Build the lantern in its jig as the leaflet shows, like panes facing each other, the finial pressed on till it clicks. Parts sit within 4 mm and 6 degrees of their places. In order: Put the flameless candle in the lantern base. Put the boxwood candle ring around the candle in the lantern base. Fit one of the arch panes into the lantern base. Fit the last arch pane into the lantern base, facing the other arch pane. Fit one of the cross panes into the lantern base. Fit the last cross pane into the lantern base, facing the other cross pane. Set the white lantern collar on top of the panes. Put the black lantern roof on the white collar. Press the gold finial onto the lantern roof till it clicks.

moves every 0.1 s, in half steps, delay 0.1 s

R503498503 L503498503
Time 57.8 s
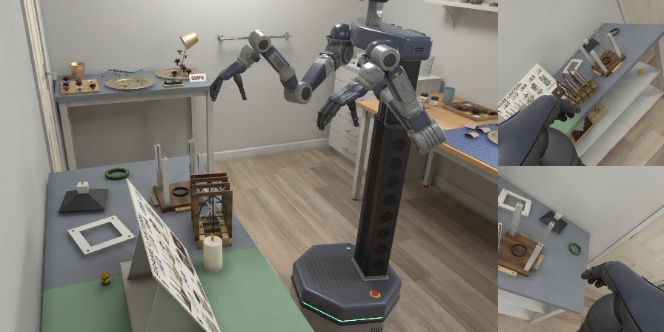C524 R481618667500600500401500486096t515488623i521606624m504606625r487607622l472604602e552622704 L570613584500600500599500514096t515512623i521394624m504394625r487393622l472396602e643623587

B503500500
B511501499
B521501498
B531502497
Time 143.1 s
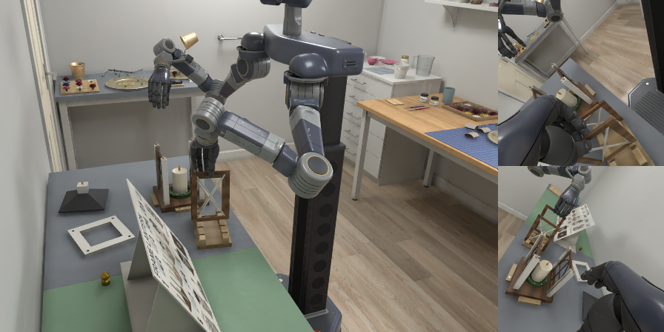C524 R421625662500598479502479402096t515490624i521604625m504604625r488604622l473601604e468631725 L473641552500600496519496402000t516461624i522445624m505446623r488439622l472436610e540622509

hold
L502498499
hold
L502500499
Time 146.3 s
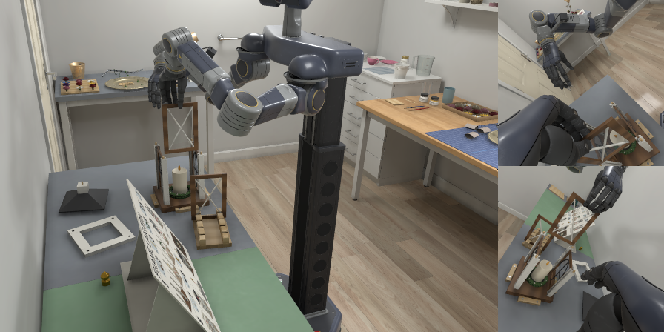C524 R421625662500598478502478402096t515490624i521604625m504604625r488604622l473601604e467630726 L445605595501600498531497405000t516460624i522445624m505446623r488439622l472436610e495586518

hold
hold
hold
hold
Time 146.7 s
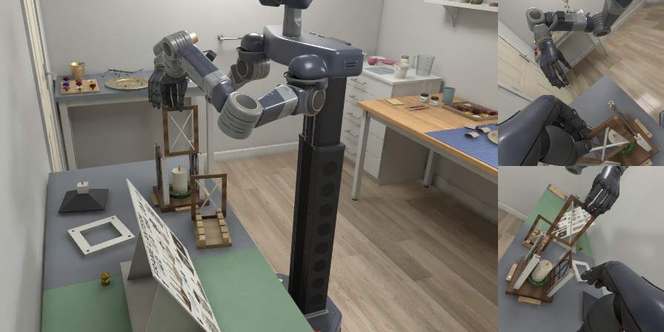C524 R421625662500598478502478402096t515490624i521604625m504604625r488604622l473601604e467630726 L445606595501600498531497405000t516460624i522445624m505446623r488439622l472436610e495586517

hold
L503498498
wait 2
L504498499
hold
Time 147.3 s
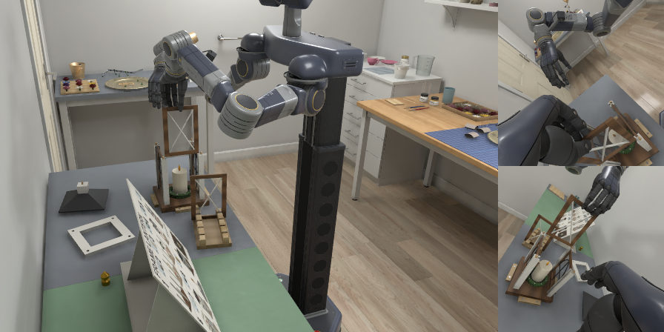C524 R421625662500598478502478402096t515490624i521604625m504604625r488604622l473601604e467630726 L446605595501600498531497405000t516460624i522445624m505446623r488439622l472436610e495586517

L504500499
L504504499
L504508499
L503508500
L502508499
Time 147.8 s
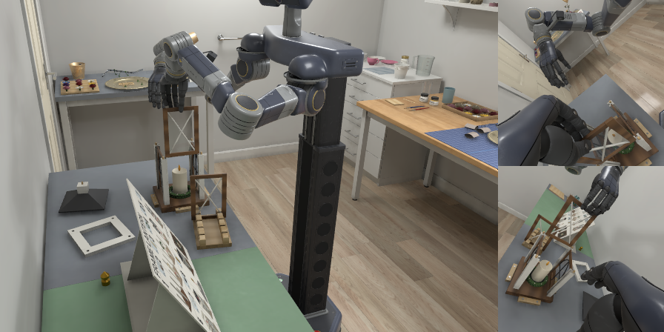C524 R421625662500598478502478402096t515490624i521604625m504604625r488604622l473601604e467630726 L446607595501600497531497405000t516460624i522445624m505446623r488439622l472436610e495587517

hold
L504502499
hold
hold
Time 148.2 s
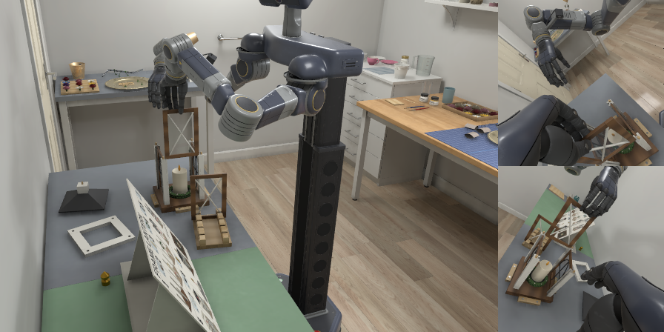C524 R421625662500598478502478402096t515490624i521604625m504604625r488604622l473601604e467630726 L446608595501600498531497405000t516460624i522445624m505446623r488439622l472436610e495588517

L503522500
Re499500498 L502546499e508526494
L503560498e511532494
L503564498e512536493
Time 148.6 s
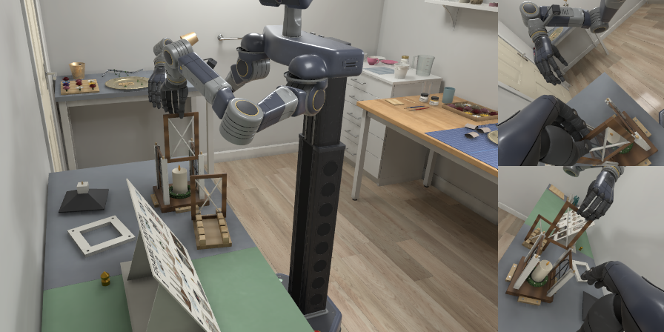C524 R421625662500598478502478402096t515490624i521604625m504604625r488604622l473601604e468630725 L445615595501600497531497405000t516460624i522445624m505446623r488439622l472436610e497592516

L504574499e512544496
L502582499e513550497
L502584499e514548499
L503584500e514550502
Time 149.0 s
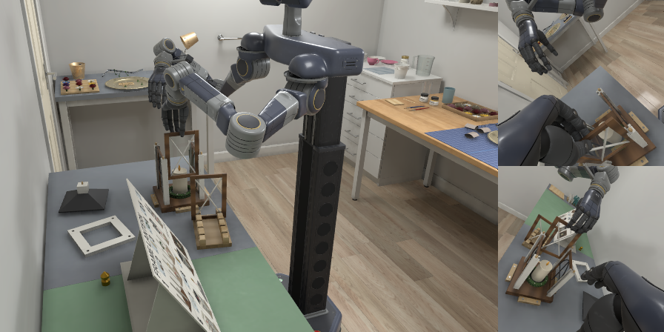C524 R421625662500598479502479402096t515490624i521604625m504604625r488604622l473601604e468630726 L445632595501600498531497405000t516460624i522445624m505446623r488439622l472436610e500602515

L504570499e514542502
L504556499e511528501
L503542500e508520501
L503528500
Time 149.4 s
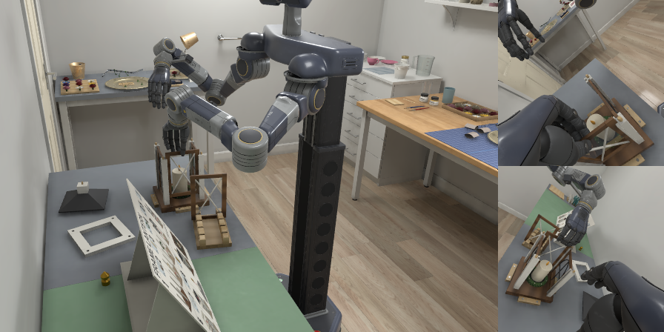C524 R421625662500598478502478402096t515490624i521604625m504604625r488604622l473601604e468630726 L446647595501600498531497405000t516460624i522445624m505446623r488439622l472436610e502609516

L503514500
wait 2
L503498498t499497499i499506498m500505498
Lt500499499i500502499m500502499
Lt500501500i500499500m500499500r500499500l500499500
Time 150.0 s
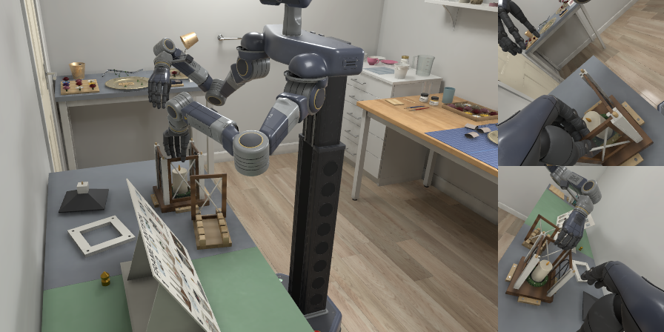C524 R421625662500598478502478402096t515490624i521604625m504604625r488604622l473601604e468630726 L446649595501600498531497405001t516461625i521445625m505446624r488439622l472436610e503611516

L503494498t500501500i500498500m500498500r500497500l500497500
L503474498502500499500t500502500i500496500m500496500r500496500l500496500
L506454495t500502500r500498500l500498500
L519454479503504500500t500504500r500502500l500502500
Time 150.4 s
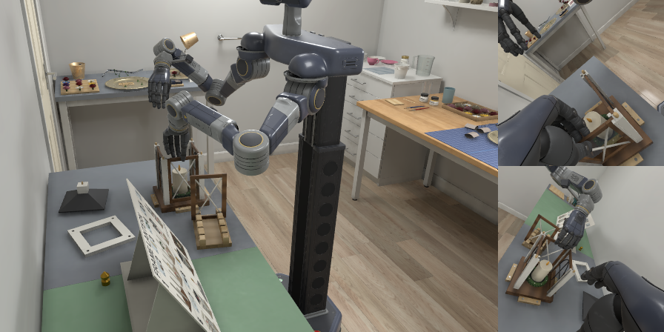C524 R421625662500598478502478402096t515490624i521604625m504604625r488604622l473601604e468630726 L446646595502600498531498405006t516463625i521442625m505443624r488436622l472433610e502609515

L536462461504506502500m499499501e540492473
L549474443505506503500i500499501m499499502r500503500l501503500e565504466
R503498498 L559484433507508502500m499498501e582518468
L564492426507508502500e590524474
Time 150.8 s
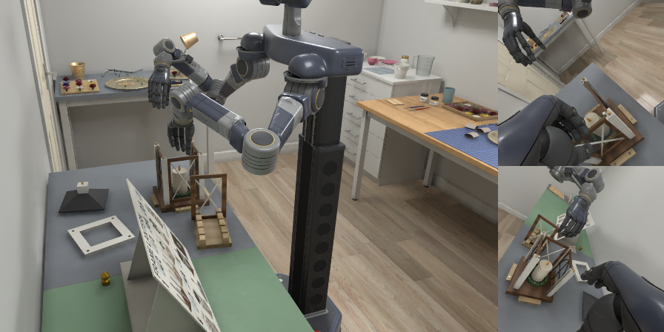C524 R421625663500598478502478402096t515490624i521604625m504604625r488604622l473601604e468630726 L454639585500600501527501404011t516467625i522440625m504441625r488438622l472436610e516609509

L562500427507508502500t499500500m500499500e590526482
L558510435507508502500i499500500e585528491
L550516444506508501500
L536526461
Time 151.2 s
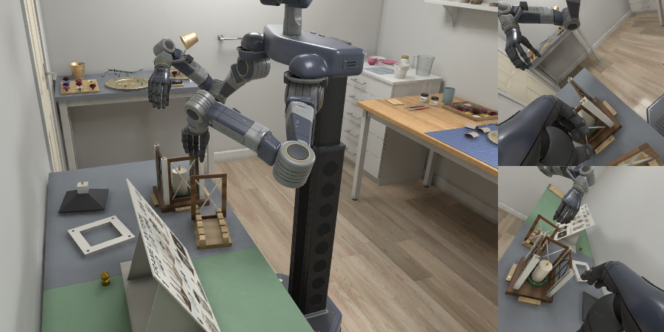C524 R421625662500598478502478402096t515490624i521604625m504604625r488604622l473601604e468630725 L466639571498600507521507403012t515467625i521440625m504439625r488439622l473437610e535616506

L519530479502502499500
L507520492
hold
L501500502
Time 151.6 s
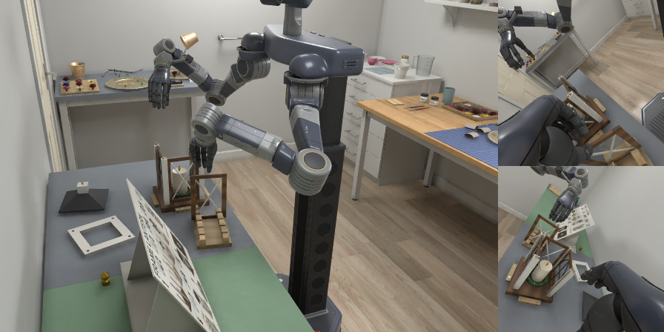C524 R421625662500598479502479402096t515490624i521604625m504604625r488604622l473601604e468630725 L470644566498600508519508402012t515467625i521440625m504439625r488439622l473437610e539619507

hold
hold
hold
L503514500
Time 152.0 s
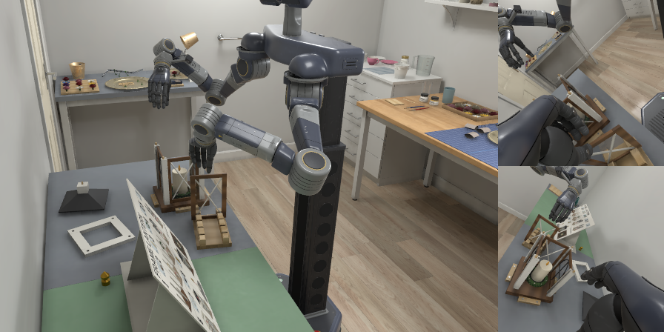C524 R421625662500598479502479402096t515490624i521604625m504604625r488604622l473601604e468630726 L470644567498600508519508402012t515467625i521440625m504439625r488439622l473437610e539619507

L503530500498500501500
L501532502
L503526500
L502516499e503502500
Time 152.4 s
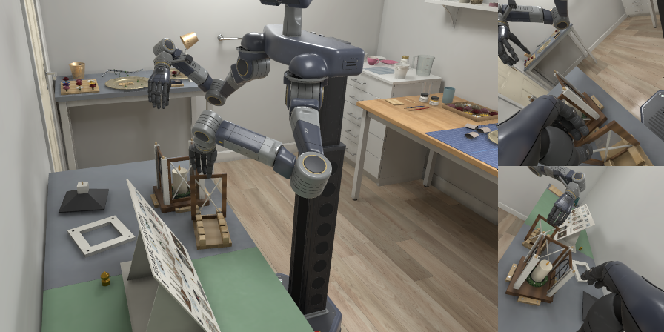C524 R421625662500598479502479402096t515490624i521604625m504604625r488604622l473601604e468630725 L470651567498600507519508402012t515467625i521440625m504439625r488439622l473437610e541622509

hold
hold
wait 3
L502498503
hold
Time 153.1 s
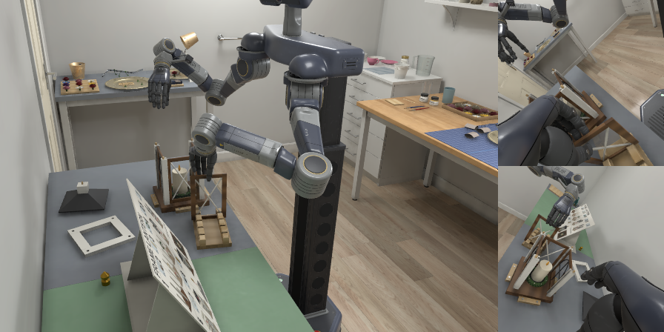C524 R421625662500598479502479402096t515490624i521604625m504604625r488604622l473601604e468630726 L470651567498600507519508402012t515467625i521440625m504439625r488439622l473437610e541622509

hold
hold
Lt501491499i501505499m500506498
hold
Lt501491499i500505499m500506498
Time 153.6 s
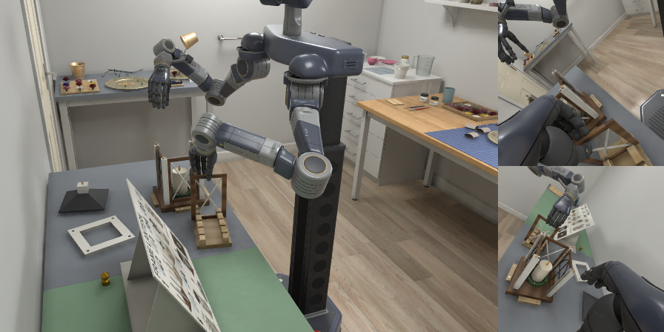C524 R421625662500598479502479402096t515490624i521604625m504604625r488604622l473601604e468630726 L470651567498600507519508402003t515461624i521443625m504443624r488439622l473437610e541622509

Lt501494498i499505498m500505498
Lt501490497i499506498m500505498
Lt501489496m500506498
Lt501486495
Lt501485495i500506498m500506497
Lm501507497
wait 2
L499496508494500499500
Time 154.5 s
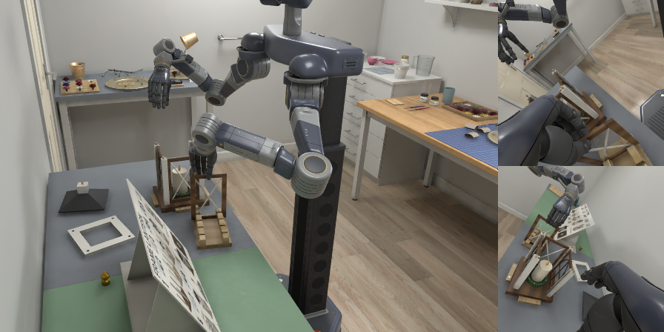C524 R421625662500598479502479402096t515490624i521604625m504604625r488604622l473601604e468630726 L470651567498600507519508402000t515460624i521444625m504444624r488439622l473437610e541622509

L498488517489500499500
L500472513
L502460503497500500500
L503458500
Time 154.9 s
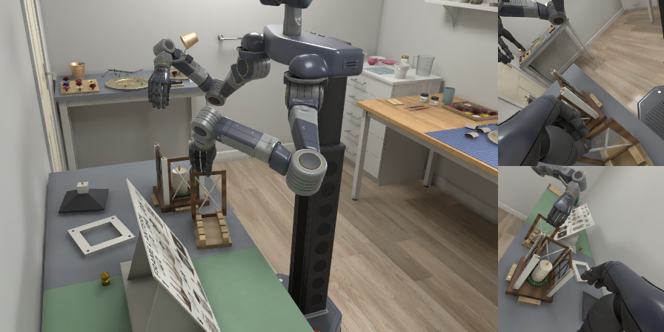C524 R420625662500598479502479402096t515490624i521604625m504604625r488604622l473601604e468630726 L469647569499600502519502402000t515460624i521444625m505444624r488439622l473437610e536618507

L503464500
L503480500
L503492500
hold
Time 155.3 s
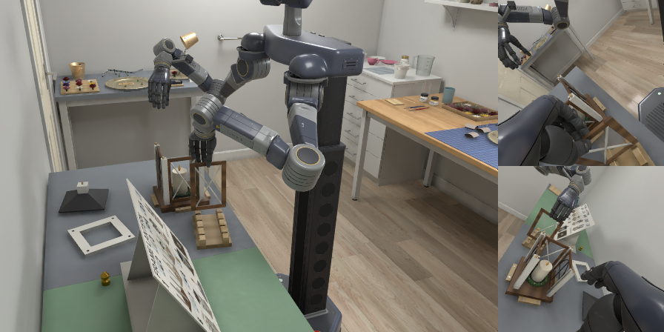C524 R421625662500598479502479402096t515490624i521604625m504604625r488604622l473601604e468630726 L469641569499600502519502402000t516460624i521444625m505445624r488439622l473437610e535615506

hold
L500470503e489476493
L498436507500498500500e476454489
L494414512
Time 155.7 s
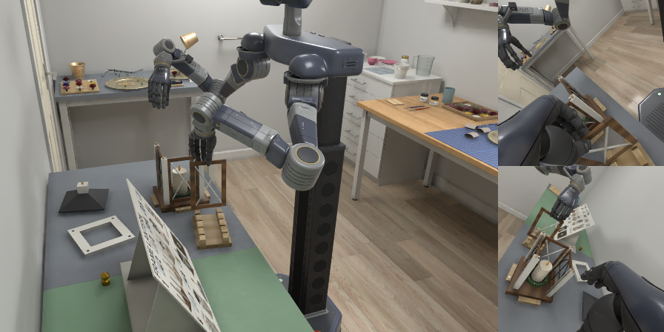C524 R421625662500598479502479402096t515490624i521604625m504604625r488604622l473601604e468630725 L469636569499600502519502402000t516460624i521444625m505445624r488439622l473437610e533610505

L491406520500496500500
L482404532e446434497
L475410543500496500500
L468420553
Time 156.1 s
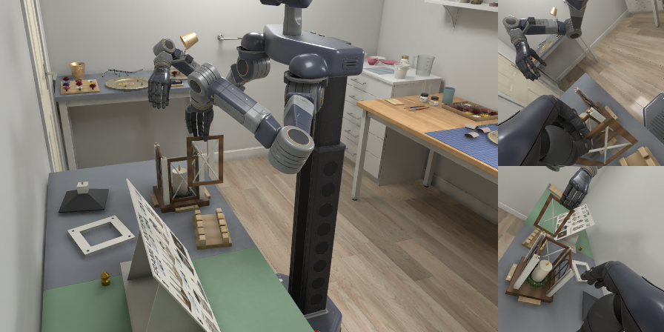C524 R421625662500598479502479402096t515490624i521604625m504604625r488604622l473601604e468630725 L465616575499600502522502402000t516460624i521444625m505445624r488439622l473437610e521597505

L463430563500496500500
L459442571e424440533
L454452577500496500500e424444540
L451464580e426448549
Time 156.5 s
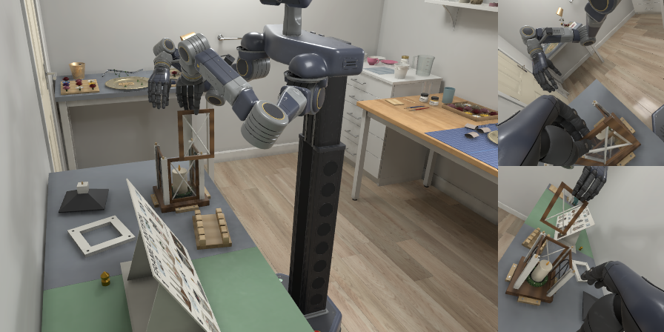C524 R420625662500598479502479402096t515490624i521604625m504604625r488604622l473601604e468630725 L457602589499600501524502403000t516460624i521444625m505445624r488439622l473437610e504583512

L451472583500496503500
L449482584500496503500
L448490585501496502500
L449502584501496502500e440480569
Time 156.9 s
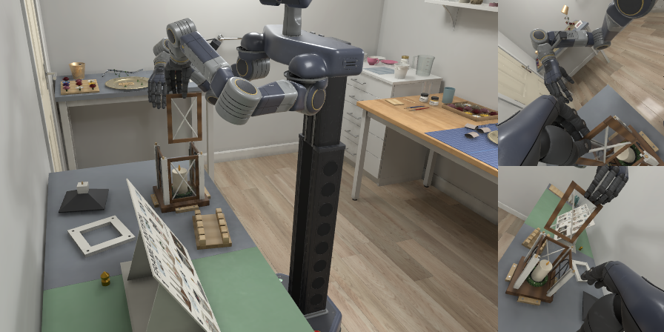C524 R420625662500598479502479402096t515490624i521604625m504604625r488604622l473601604e468630726 L445597608499600501527501404000t516460624i521444625m505445624r488439622l473437610e488576525

L454512577e452486562
L467524557501498502500
L481530533500498500500
L492520512
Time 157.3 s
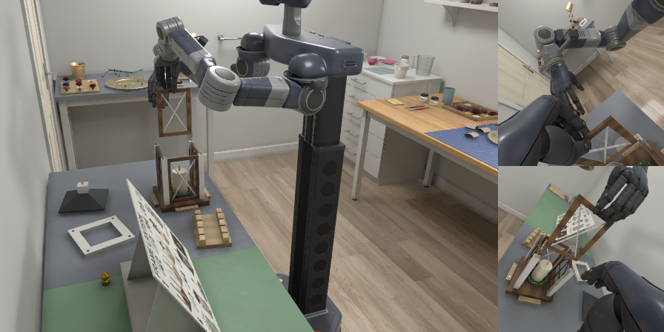C524 R420625663500598478502478402096t515490624i521604625m504604625r488604622l473601604e468630726 L435600623499600501529501404000t516460624i521444625m505445624r488439622l473437610e480575536

L501506502
hold
hold
hold
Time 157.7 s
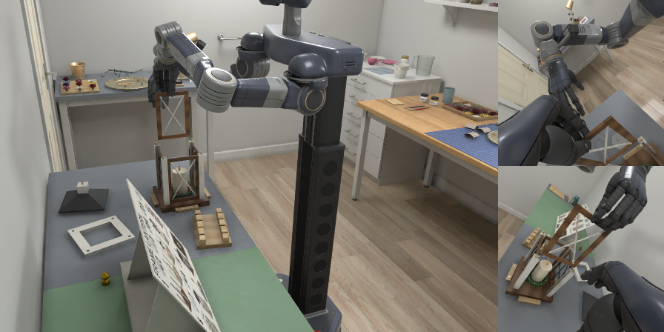C524 R421625662500598479502479402096t515490624i521604625m504604625r488604622l473601604e468630726 L435602624499600501529501404000t516460624i521444625m505445624r488439622l473437610e480576536

hold
hold
L502498496
hold
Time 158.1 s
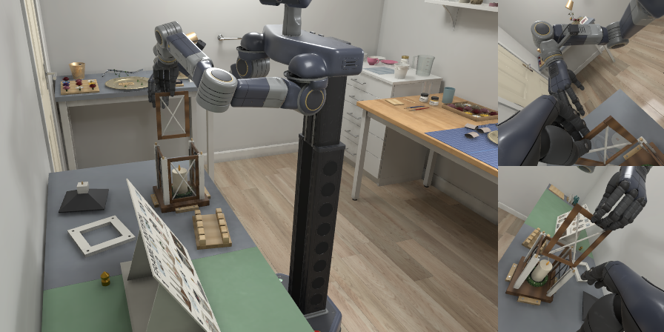C524 R420625662500598478502478402096t515490624i521604625m504604625r488604622l473601604e468630726 L435602624499600501529501404000t516460624i521444625m505445624r488439622l473437610e480576536

hold
hold
L504512499
L506524501
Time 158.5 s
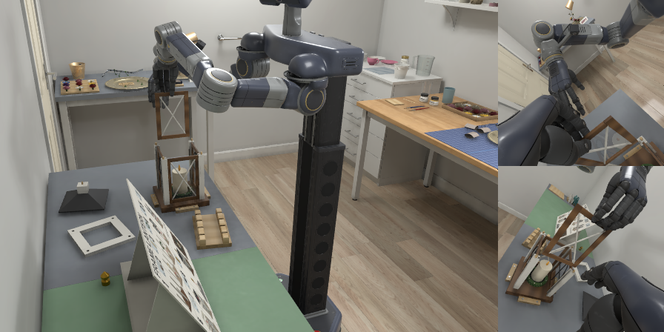C524 R420625662500598478502478402096t515490624i521604625m504604625r488604622l473601604e468630726 L434603624499600501529501404000t516460624i521444625m505445624r488439622l473437610e480576536

L506522501
L504514499
L503510498
L503508498
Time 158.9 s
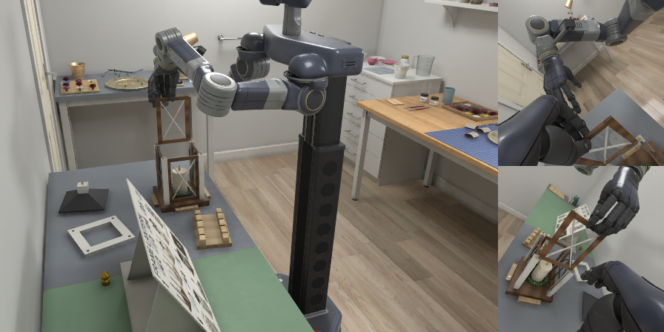C524 R420625662500598478502478402096t515490624i521604625m504604625r488604622l473601604e468630726 L435607624499600501529501404000t516460624i521444625m505445624r488439622l473437610e480579535

L504504499
hold
hold
L503522498e502506496
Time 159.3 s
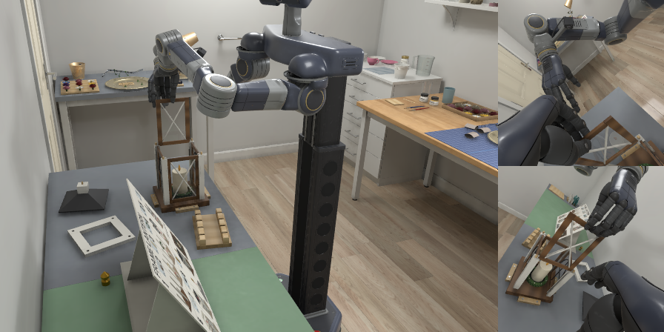C524 R420625662500598478502478402096t515490624i521604625m504604625r488604622l473601604e468630726 L435608624499600501529501404000t516460624i521444625m505445624r488439622l473437610e480579535

L503546498e504522489
L503560498e503534490
L502564499501502502500e501536494
L503574498e502542493
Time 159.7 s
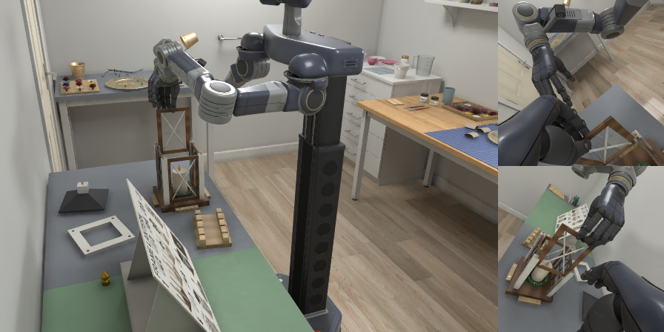C524 R420625662500598478502478402096t515490624i521604625m504604625r488604622l473601604e468630726 L435620624499600501528502404000t516460624i521444625m505445624r488439622l473437610e480585533

L503582498e503546495
L504586499e503546498
L504582499e503544500
L504570499e504538499
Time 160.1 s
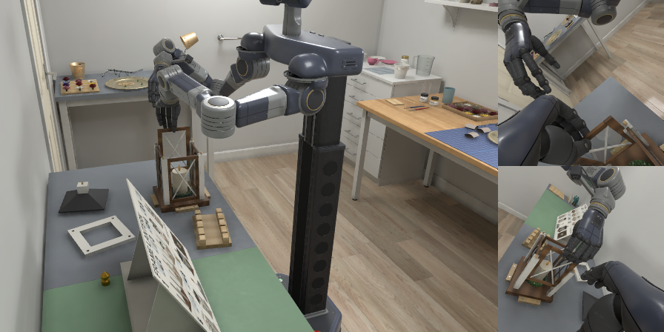C524 R420625662500598478502478402096t515490624i521604625m504604625r488604622l473601604e468630725 L435638624499600501528502404000t516460624i521444625m505445624r488439622l473437610e481595532

L504556499e504532499
L503540498e503522500
L503528498
L503514498
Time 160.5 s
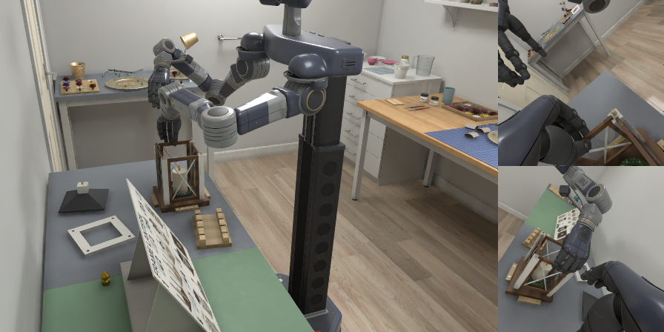C524 R420625662500598478502478402096t515490624i521604625m504604625r488604622l473601604e468630726 L435649624499600501528502404000t516460624i521444625m505445624r488439622l473437610e482600532

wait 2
Lt499498499i499505498m500504498
Lt500499500i500502500m500501500
Lt500501500i500499500m500499500r500499500l500499500
Lt500501500i500498500m500498500r500497500l500497500
Lt500502500i500496500m500496500r500496500l500496500
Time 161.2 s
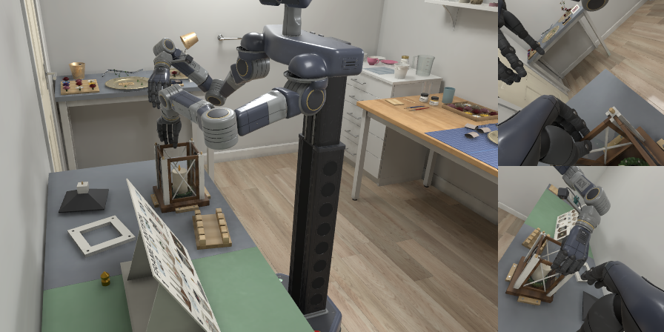C524 R420625662500598478502478402096t515490624i521604625m504604625r488604622l473601604e468630726 L435649624498600501528502404003t516462625i521443625m504444624r488438622l473436610e482600532

L503500500t500504500i500496500m500496500r500495500l500495500
Lt500513499i500488500m500488500r500489500l500490500
Lt500520499i500482500m500485500r500486500l500485500
Lt499517500i500486500m500485501l500488499
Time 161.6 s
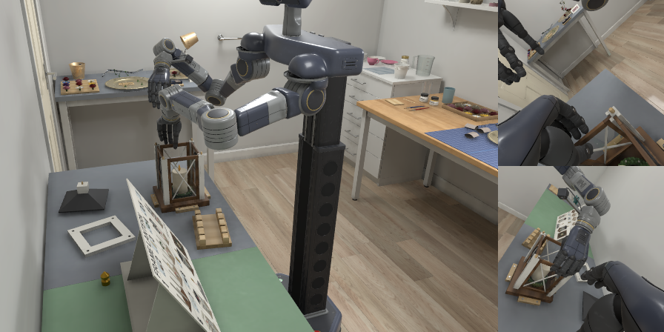C524 R420625662500598478502478402096t515490624i521604625m504604625r488604622l473601604e468630726 L435649624498600501528502404026t516473624i521431625m504433624r488427622l473425610e482600532

Lr500496500l500496499
L503498498
hold
hold
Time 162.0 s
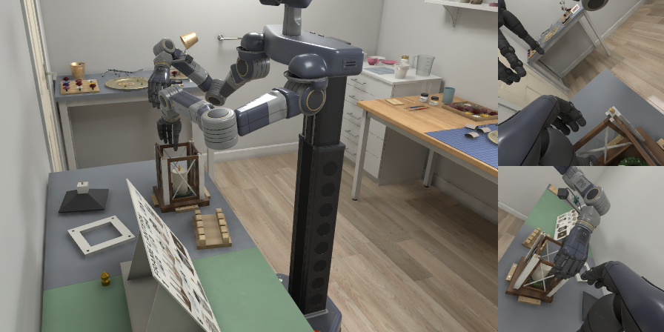C524 R420625662500598478502478402096t515490624i521604625m504604625r488604622l473601604e468630726 L435649624498600501528502404044t515483625i521424625m504424625r488423622l473421609e482600532

hold
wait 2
L502494499
L502472496500496500500
L498448491500490500500
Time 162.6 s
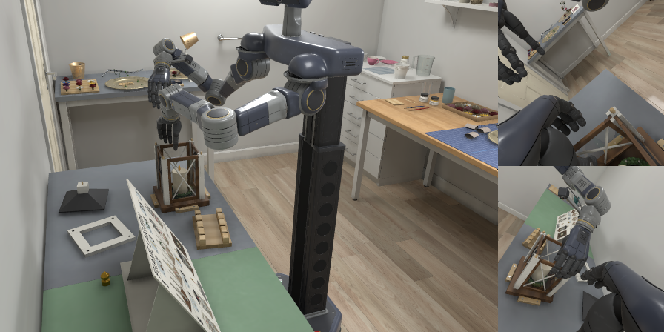C524 R420625662500598478502478402096t515490624i521604625m504604625r488604622l473601604e468630726 L435647624499600501529502404044t515483625i521424625m504424625r488423622l473421609e482599532

L490450475500478500500
L482464458500468500500e517464473
L478480446500464500500
L475492443500462500500
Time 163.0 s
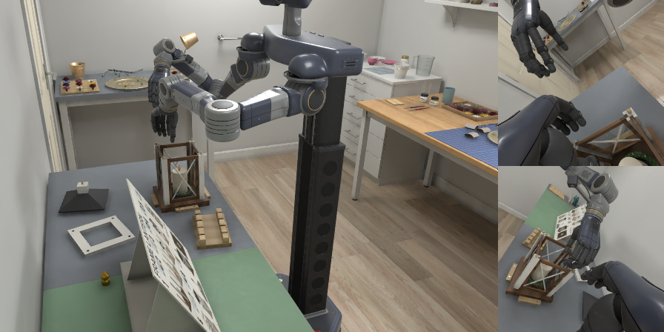C524 R421625662500598478502478402096t515490624i521604625m504604625r488604622l473601604e468630726 L430639616498600501549502413044t515483625i521424625m504424625r488423622l473421609e485592527

L474502442500462500500
L474506442500462500500
L474508442500464500500
L472512443500464500500e516488482
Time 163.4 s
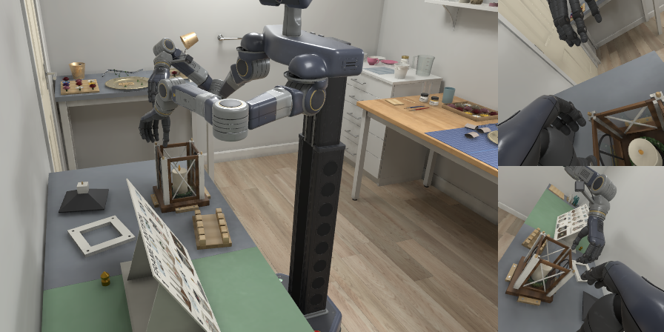C524 R420625662500598478502478402096t515490624i521604625m504604625r488604622l473601604e468630726 L424640603499600501572502430044t515483625i521424625m504424625r488423622l473421609e490591521

L473516444500462500500
L475516443500462500500
L475520446500464500500
L475522446498464501500
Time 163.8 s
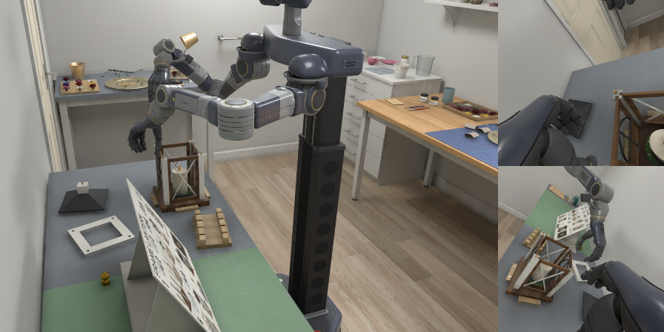C524 R420625662500598478502478402096t515490624i521604625m504604625r488604622l473601604e468630726 L418644591499600501588501453044t515483625i521424625m504424625r488423622l473421609e493589519

L475524446498462501500
L475524446500462500500e502500499
L476528448499462498500
L477528449500464500500
